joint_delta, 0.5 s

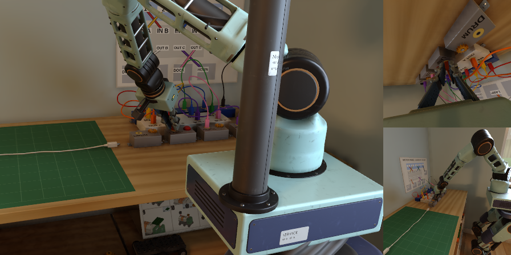R joints -58 57 -50 111 -3 11 78, 593 13 59, 47 -48 -74, 71 71 0, 12. Torso joints 350. Base. Camera -597 453 501, 87 -37 -34, -37 -93 6

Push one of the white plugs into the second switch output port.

R497497498502500503500513 B500500500
